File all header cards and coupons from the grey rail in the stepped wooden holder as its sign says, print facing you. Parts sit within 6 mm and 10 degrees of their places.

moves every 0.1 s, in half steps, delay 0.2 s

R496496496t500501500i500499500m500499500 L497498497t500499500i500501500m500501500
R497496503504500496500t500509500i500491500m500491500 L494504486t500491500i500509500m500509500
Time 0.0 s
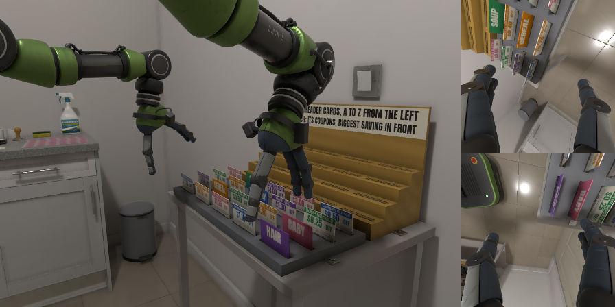C511 R521543377500600500570500572126t500425646i512574647m488574647e479457329 L460539462533588534439548437126t500575645i512426647m488426647e391476392

R502494513511500491500t500512500i500488500m500488500 L489516471500500497500t500488500i500512500m500512500
R505492527519500485500t500511499i500489499m500489499 L480530445498500496500t500489500i500511500m500511500
R505486538526502478500t500510499i500490499m500490499 L470538422498498493500t500489500i500511500m500511500
R498480540532502475500t500511500i500489500m500489500 L462542403498498493500t500489500i500511500m500511500
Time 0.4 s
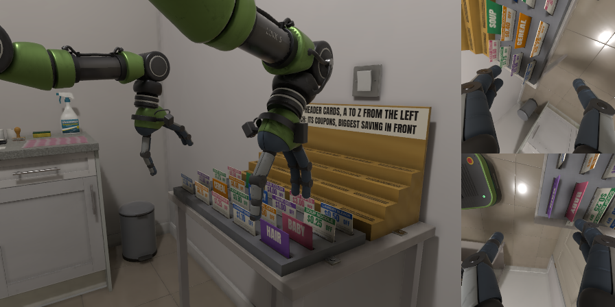C511 R522543379504600505570494572108t500437646i512562647m488562647e476461326 L458541458534588534439548437109t500564646i512438647m488438647e389479388

R488476533535502472500t500512500i500488500m500488500 L455542396498498493500t500489500i500511500m500511500
R472472521536500474500t500512500i500488500m500488500 L452536394498500493500t500489500i500511500m500511500
R456470505538500475500t500512500i500488500m500488500 L446530394498500493500t500489500i500511500m500511500
R437470487536500476500t500512500i500488500m500488500 L444522394497500494500t500489500i500511500m500511500
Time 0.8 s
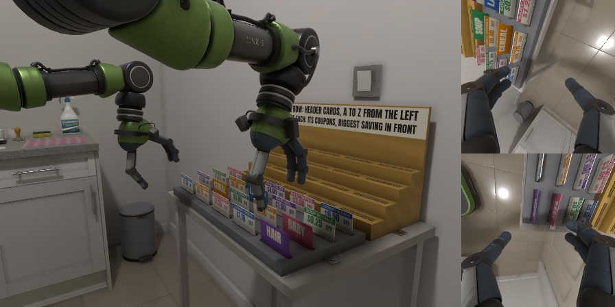C511 R521539386519595523568470567080t500451645i512548647m488548647e467475318 L452548442537586534442550436082t500550646i512451647m488451647e378491375

R421472469535500478500t500512500i500488500m500488500 L441516394496500493500t500489500i500511500m500511500
R411476451531500482500t500512500i500488500m500488500 L436508396496500493500t500489500i500512500m500512500
R406482439527500487500t500512500i500488500m500488500 L434502398496500493500t500488500i500512500m500512500
R406488433521500492500t500512500i500488500m500488500 L434496398497500494500t500487500i500512500m500512500
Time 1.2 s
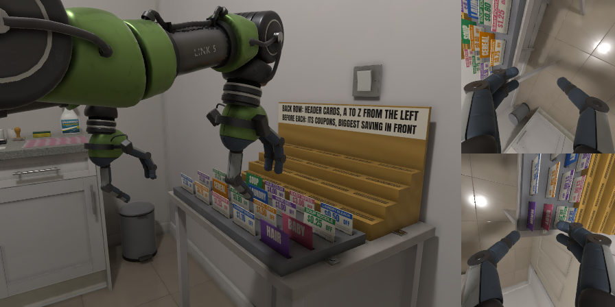C511 R510535383530586541562449559051t500465646i512534647m488534647e451491302 L442551424541586532444551435055t500537646i512464647m488464647e364498361

R408494429517500497500t500503499i500497499m500497499 L431490401497500494500t500497499i500502499m500502499
R410500426511500500500t500507498i500495499m500495499 L430484403497500494500t500494498i500505499m500505499
R413504423508500500500t500501500i500499500m500499500 L428478404497500494500t500498500i500501500m500501500
R415510422506500503500t500505500i500496500m500496500 L428472407497502494500t500494499i500505499m500505499
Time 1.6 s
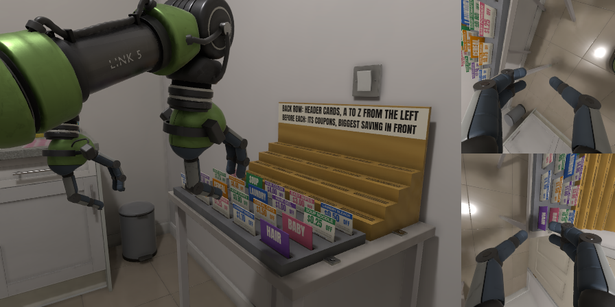C511 R494533372533580550561441553033t500475645i512525646m488525646e437499285 L431550407544585531446552434037t500527645i512473646m488473646e349501348

R416516420t500501501i500498501m500498501 L427466409496502493500t500492498i500506499m500506499
R417520419500500506500t500502500i500498500m500498500 L434466418t500499500i500501500m500501500
R421522417499500507500t500506498i500495499m500495499 L445468434496500496500t500498500i500502500m500502500
R421524417495500509500t500499500i500499500m500499500 L462476456t500503502i500498501m500498501
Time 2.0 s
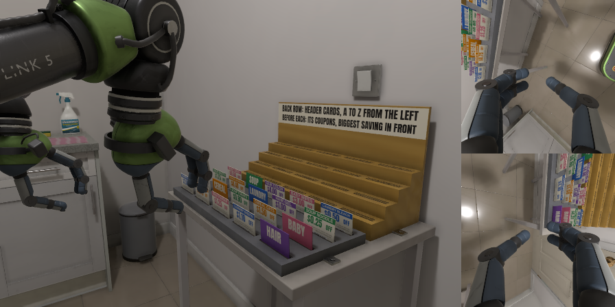C511 R480536358532579552561440552026t500478645i512522647m488522647e426501269 L419545392547584529447553433025t500520644i512478646m488478646e333499336

R424526417495500509500i500501501m500501501 Lt500498500i500502500m500502500
R432526424493500510500i500502501m500502501 L493494490t500493498i500505499m500505499
R445522436495500509500 Lt500501500i500501500m500501500
R462514456 L499500499
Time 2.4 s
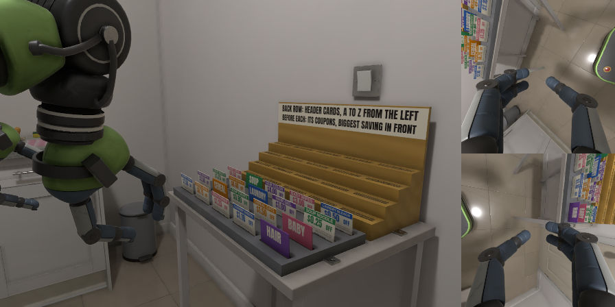C511 R467540345528582550564445553026t500478645i512521647m488521647e416499255 L414542386547583528448552433022t500519644i512479646m488479646e328498332

R480506475497500503500 Li500498501m500498501
R491502489
hold
hold
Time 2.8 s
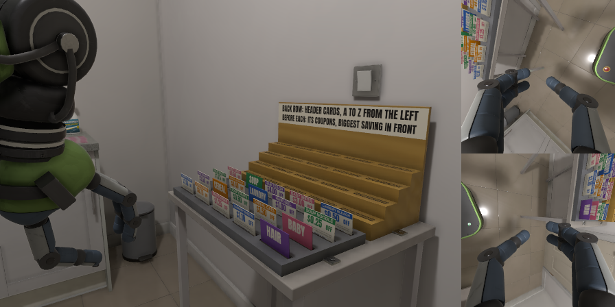C511 R462542339526583549566447554026t500478645i512521647m488521647e413498250 L414542386547584528448552433026t500522645i512479646m488479646e328498332

hold
E502509
E505528
E508546
E509549
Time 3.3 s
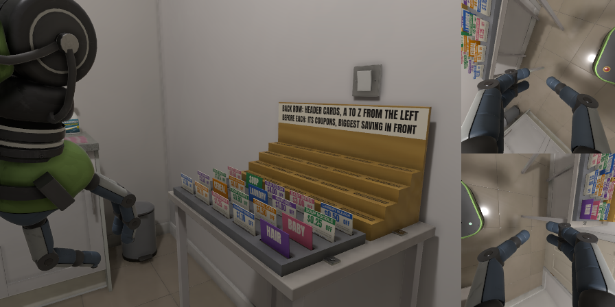C511 R462542339526584548566448554026t500478645i512521647m488521647e413498249 L414542386547584528448552433027t500522645i512479647m488479647e328498332

E506535
hold
hold
hold
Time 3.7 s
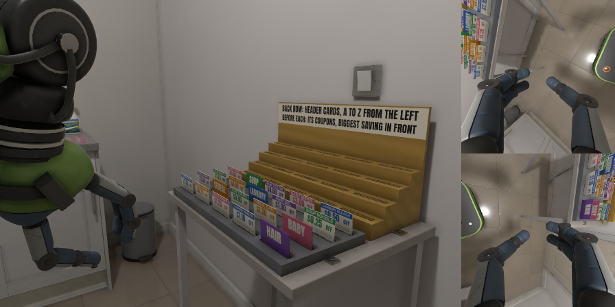C511 R462542339526584548566448554026t500478645i512521647m488521647e413498249 L414542386547584528448552433027t500522645i512479647m488479647e328498332

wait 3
B501501500
B506503498
B514507494
B523511490
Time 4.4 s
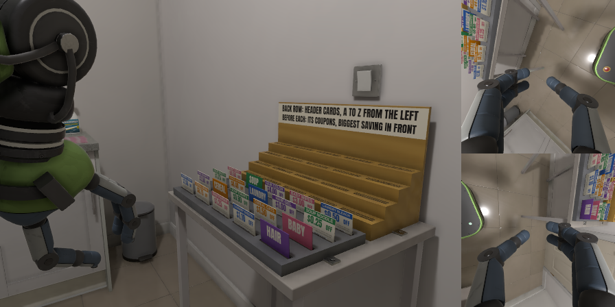C511 R462542339526583548566448554026t500478645i512521647m488521647e413498250 L414542386547584528448552433027t500522645i512479647m488479647e328498333

B531516487
B538520485
B545523482
B551526479
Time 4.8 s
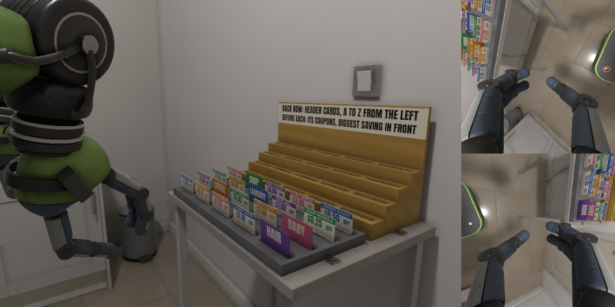C511 R467542347528583548568448552026t500478645i512521647m488521647e416498262 L421542396548583527446552435027t500522645i512479647m488479647e334498348

B556528477
B559529476
B560530475
B561531475
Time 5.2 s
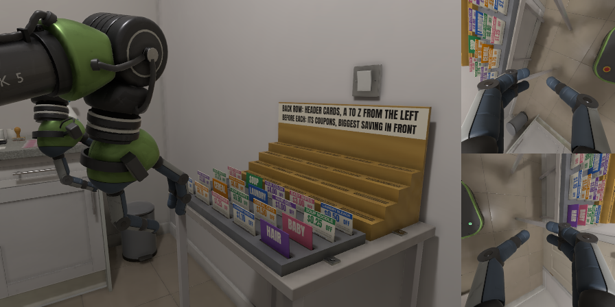C511 R478542365531583546571448548026t500478645i512521647m488521647e422498284 L435542417550583523442552438027t500522645i512479647m488479647e346498376

B561531475
B560530476
B556528477
B552526478
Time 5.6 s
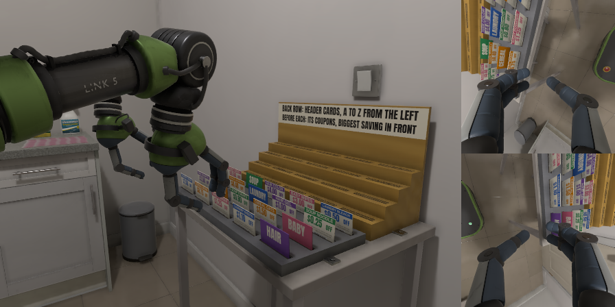C511 R491542383534584543574448543026t500478645i512521647m488521647e428498303 L451542438551584520437552442027t500522645i512479647m488479647e358498399

B547523480
B541520483
B533517487
B525513490
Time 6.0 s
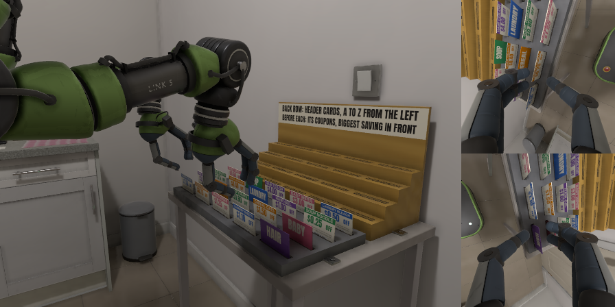C511 R507542401537584541577448538026t500478645i512521647m488521647e439498327 L471542459553584516433552446027t500522645i512479647m488479647e375498428

B516509493
B508504496
hold
hold
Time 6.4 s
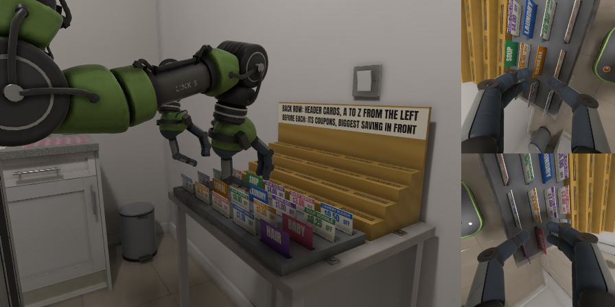C511 R513542408538584540578448535026t500478645i512521647m488521647e442498334 L479542467553584514432552448027t500522645i512479647m488479647e381497436

hold
hold
hold
hold
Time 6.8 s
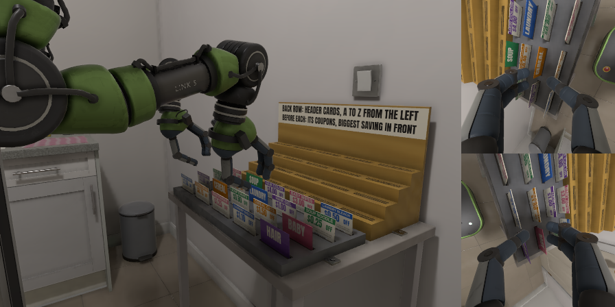C511 R512542407538583540578448535026t500478645i512521647m488521647e442498334 L478542465553583515432552449027t500522645i512479647m488479647e381498436

hold
hold
hold
R506516478 L497516494
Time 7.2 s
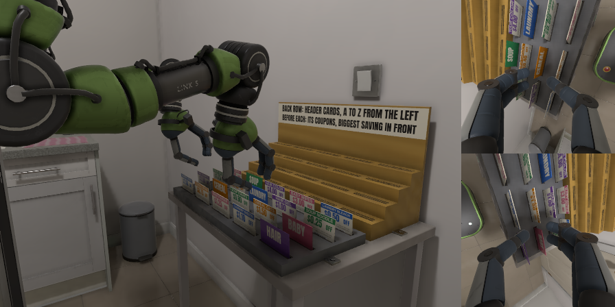C511 R513542408538584540578448535026t500478645i512521647m488521647e442498334 L479542466553584514432552449027t500522645i512479647m488479647e381498436

R514534457 L495534488
R520550442 L495548485
R522552439 L494550483
R520552438 L494550483500502500500
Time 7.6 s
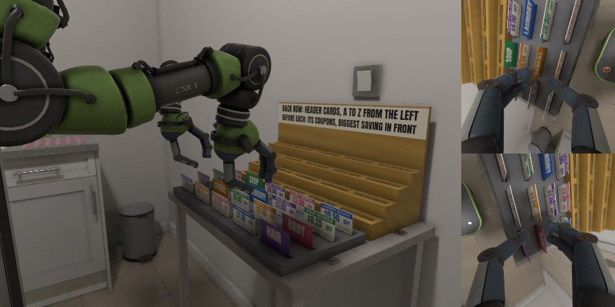C511 R514545404538584540578448535026t500478645i512521647m488521647e439497334 L478545465553584515432552448027t500522645i512479647m488479647e380497436

R519548439 L494548483
R514534457 L495534488
hold
hold
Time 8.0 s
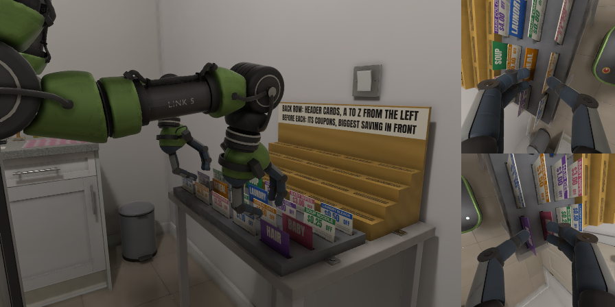C511 R518553395538583540578448535026t500478645i512521647m488521647e435496336 L478553463553584514432552449027t500522645i512479647m488479647e378497437

hold
R498500499
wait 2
R500518500 L500520500
R502538501 L502538501
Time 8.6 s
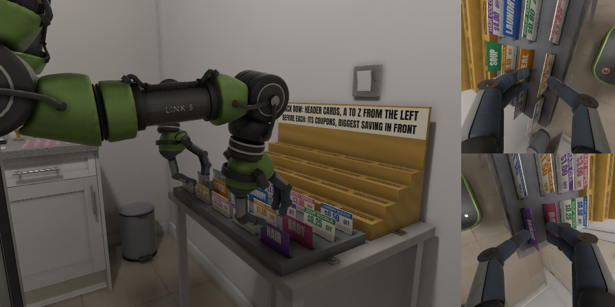C511 R519555392538584540578448535026t500478645i512521647m488521647e434496337 L477555462553584514431552449027t500522645i512479647m488479647e378497437

R503548502 L502548501
R502544501 L502542501
R498536499 L498536499
R495528497 L495528497
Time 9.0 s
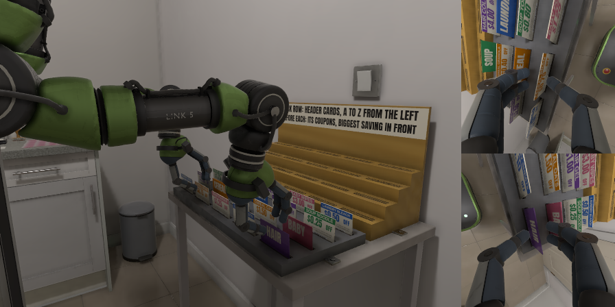C511 R519561392538584540578448535026t500478645i512521647m488521647e435497338 L478561462553584514431552449027t500522645i512479647m488479647e379497437

R495518497 L493518496
L495508497
hold
hold
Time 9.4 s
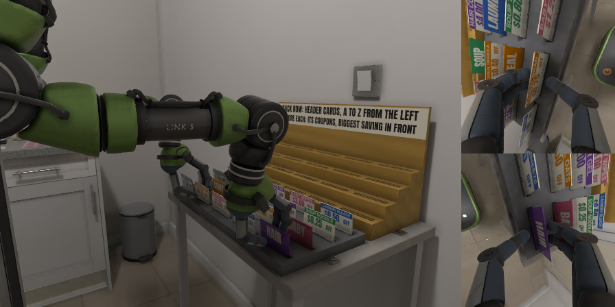C511 R519566392538584540578448535026t500478645i512521647m488521647e435497338 L477566462553584514431552449027t500522645i512479647m488479647e379497437

hold
Lt500495501i500502500m500502500
Lt500490497
Lt500489497
Lt500489496
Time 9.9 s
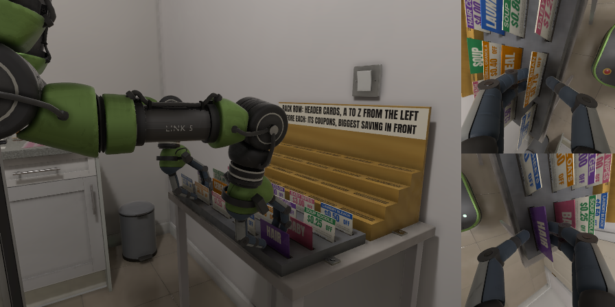C511 R519566392538584540578448535026t500478645i512521647m488521647e435497338 L477566462553584514431552449023t500520646i512479647m488479647e379497437

Lt500492497
Lt500492498
Lt500493498
Lt500493498
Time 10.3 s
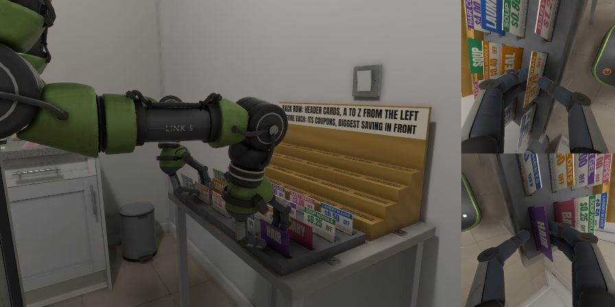C511 R519566392538584540578448535026t500478645i512521647m488521647e435497338 L477566462553584514431552449010t500507641i512480647m488480647e379497437

Lt500493497
Lt500493497
Lt500493497
Lt500495498
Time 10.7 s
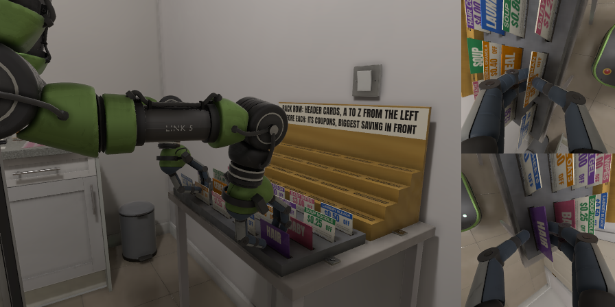C511 R519566392538584540578448535026t500478645i512521647m488521647e435497338 L477566462553584514431552449001t500498638i512480647m488480647e379497437

Lt500496498
Lt500495498
Rt500504501i500499500m500499500 Lt500494498i500501500m500501500
Rt500510498 Li500502500
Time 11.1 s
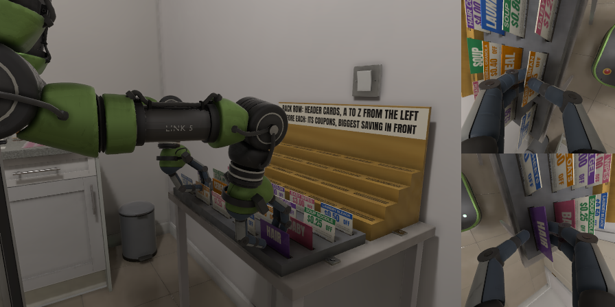C511 R519566392538584540578448535026t500478645i512521647m488521647e435497338 L477566462553584514431552449000t500492636i512480647m488480647e379497437

Rt500510497 Li500503499m500503499
Rt500511496i500499500m500499500 Lt500498498i500505498m500505498
Rt500509497 Lt500500498i500506498m500506498
Rt500508498
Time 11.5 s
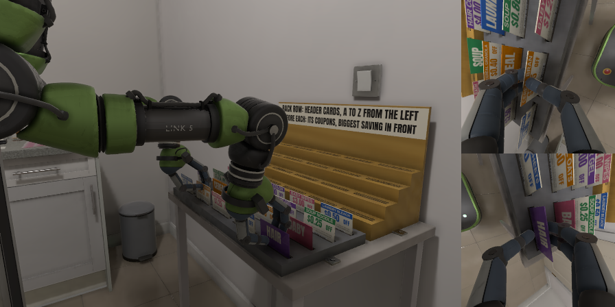C511 R519566392538584540578448535015t500488643i512520647m488520647e435497338 L477566462553584514431552449000t500490636i512479647m488479647e379497437

Rt500507498
Rt500507498
Rt500507498
Rt500507497
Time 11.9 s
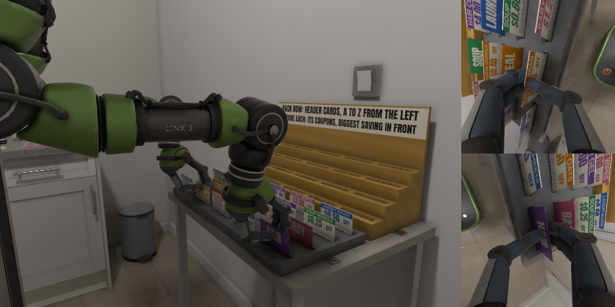C511 R519566392538584540578448535005t500498640i512520647m488520647e435497338 L477566462553584514431552449000t500492635i512481647m488481646e379497437

Rt500507497
Rt500506498
Rt500504498
Rt500505498
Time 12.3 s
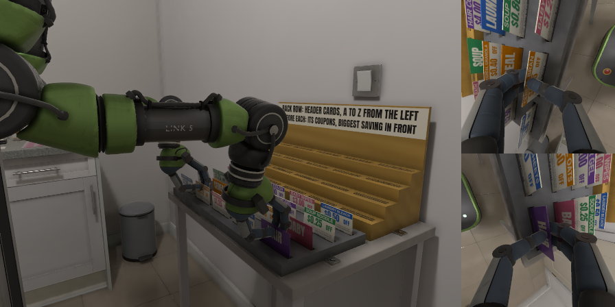C511 R519566392538584540578448535000t500505637i512520647m488520647e435497338 L477566462553584514431552449000t500492635i512481647m488481646e379497437

R498494499t500505496i500499499m500499499 L498496499
R498468499t500506496i500498499 L498470499
R499436502t500504497m500497499 L500442500
R508406514501502498500t500502498i500496498m500496498 L509422505
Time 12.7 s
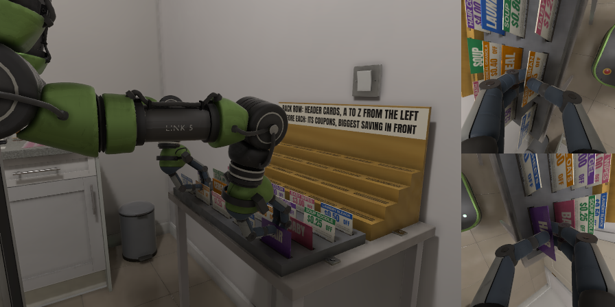C511 R519564392538583540578448535000t500510635i512521647m488521647e435496337 L477565462553584514431552449000t500492635i512481647m488481646e378497437

R517390533t500499500i500494498m500494498 L521418512
R533396559502500497500 L538426522
R546408580503500495500 L552440530
R556428598504500493500 L564452538501500498500
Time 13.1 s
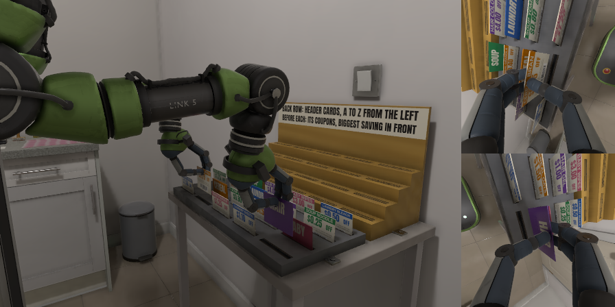C511 R521548396539583540577447534000t500509635i512520646m488520646e438497338 L480552463553584514432552449000t500492635i512481647m488481646e381498437

R561440606505502491500 L571462542
R562452611505502491500 L574470544
R561458613505502491500 L574474544
R563464614 L574478544501500498500
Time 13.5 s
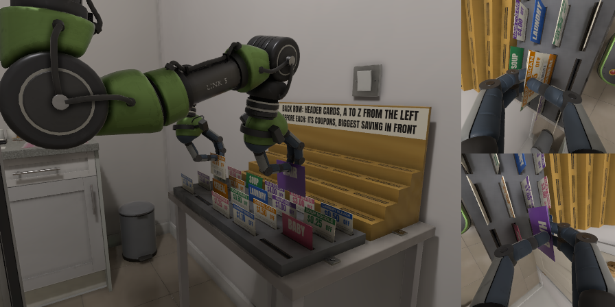C511 R531537413543580541575443533000t500508635i512519646m488520646e453500345 L492545470554583514432553449000t500492635i512481647m488481646e393500441

R565470615 L574482544
R565474617 L574484544
R565476617502498501500 L577488543
R565480617501498503500 L577490543
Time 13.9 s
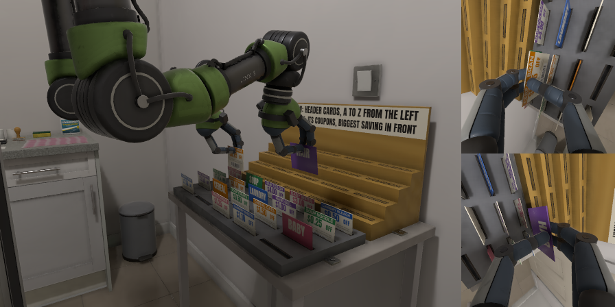C511 R541532431545579542574441532000t500508635i512519646m488520646e465500355 L503542477554583514432553449000t500492635i512481647m488481646e404501445

R565482617 L576492545
R565484617498498503500 L576494545
R565486617 L576496545
R568490617 L576500545500500500500
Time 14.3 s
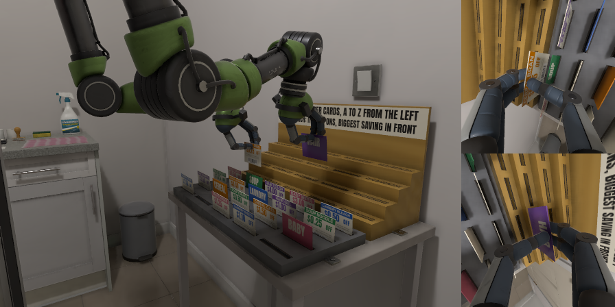C511 R554529453544580542575442532000t500508635i512519646m488520646e484494375 L518541485554583514432553449000t500492635i512481647m488481646e421499452

R566494616499500502500 L574502544499500502500
R565496615 L574506544
R562500608 L573512541
R547508586 L560522533
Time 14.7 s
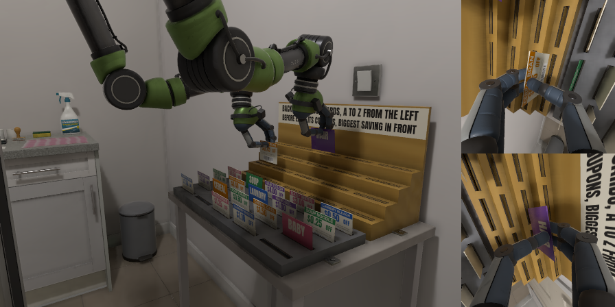C511 R564528471543581541575443533000t500508635i512519646m488520646e494485388 L529541492554583514432553449000t500492635i512481647m488481646e431495457

R533514559 L542526523
R516514528 L521524512
R506510510 L509514505
R500506500 L500508500
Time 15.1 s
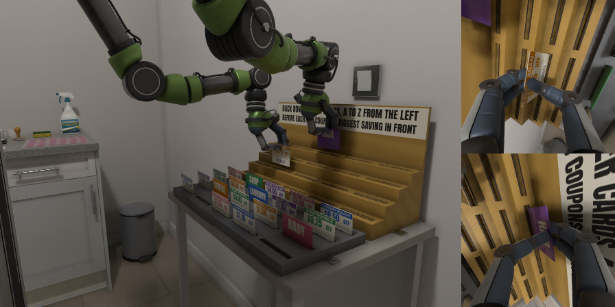C511 R573531486542581541576444533000t500508635i512519646m488520646e506469403 L540546498553583514432552449000t500492635i512481647m488481646e443490463

R498504496 L499504497
hold
hold
R499500497
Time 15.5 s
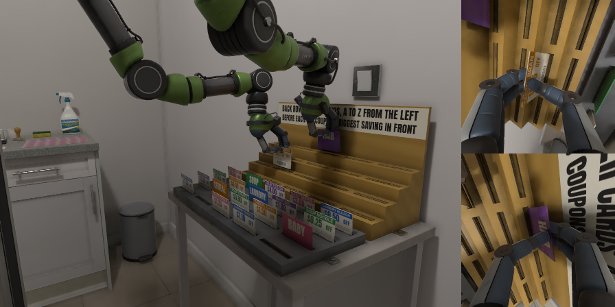C511 R573532486542581541575443533000t500508635i512519646m488520646e506468404 L540547498553583514432552449000t500492635i512481647m488481646e443490463

hold
hold
hold
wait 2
R496496495 L497498498
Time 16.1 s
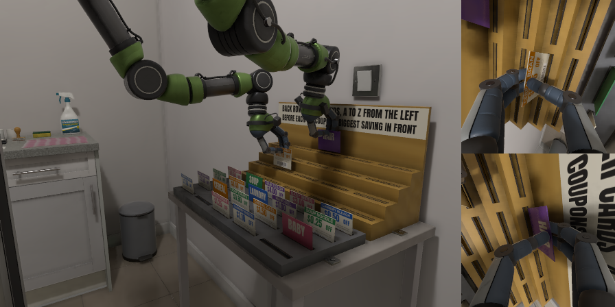C511 R573532486542581541575443533000t500508635i512519646m488520646e506468404 L540547498553583514432552449000t500492635i512481647m488481646e443490463

hold
hold
hold
hold
R496500500500498500500 L499504497
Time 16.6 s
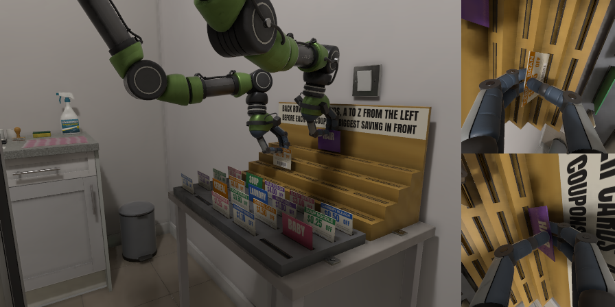C511 R573532486542581541575443533000t500508635i512519646m488520646e506468403 L540547498553583514432552449000t500492635i512481647m488481646e443490463

R495504501 L499510497
R495506501 L499516497
R497510498 L498520499
R499514497 L500524500
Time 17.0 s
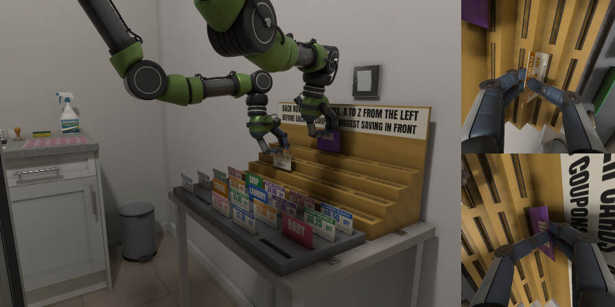C511 R573532487542581542575443534000t500508635i512519646m488520646e506468404 L540548498553583514432552449000t500492635i512481647m488481646e443490463

R499518497 L498526499
R499524497 L498520499
R499526497
R498518496
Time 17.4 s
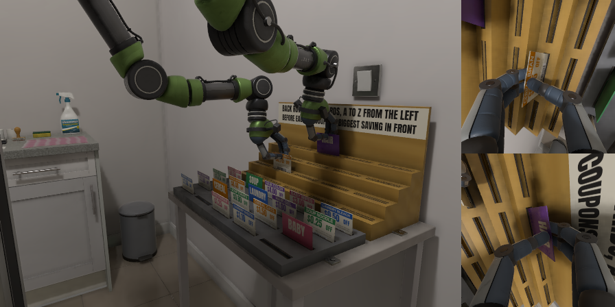C511 R573536487542581542575443534000t500508635i512519646m488520646e506467404 L540553498553583514432552449000t500492635i512481647m488481646e444489463

hold
hold
hold
hold
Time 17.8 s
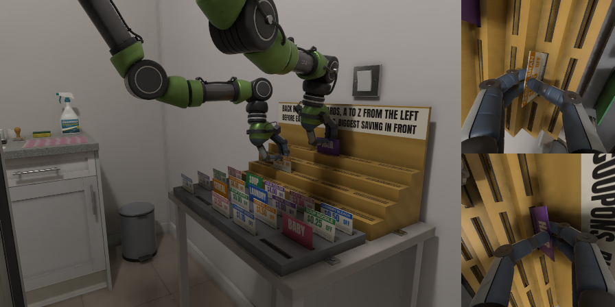C511 R573538487542581542575443534000t500508635i512519646m488520646e506467405 L540553498553583514432552449000t500492635i512481647m488481646e444489463

Lt500510506i500496500m500496500
Li500496499m500496499
Lt500510506
Lt500511505i500496500m500496500
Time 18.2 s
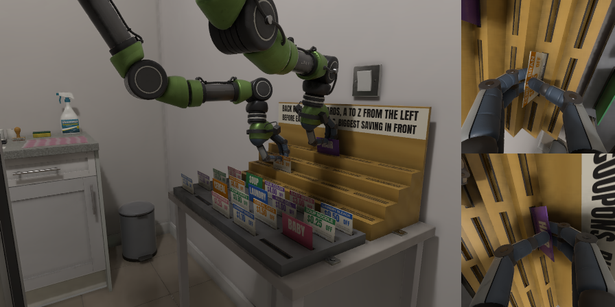C511 R573538487542581542575443534000t500508635i512519646m488519646e506467405 L540553498553583514432552449000t500497638i512479646m488479646e444489463

Lt500511505i500498501m500498501
Lt500509503
hold
Lt500502500
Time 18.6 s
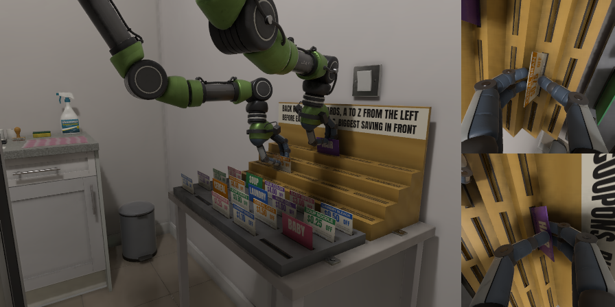C511 R573538487542581542575443534000t500508635i512519646m488519646e506467405 L540553498553583514432552449019t500511645i512475647m488475646e444489463

hold
hold
Rt500490506i500504500m500504500
Ri500504499m500504499
Rt500490506
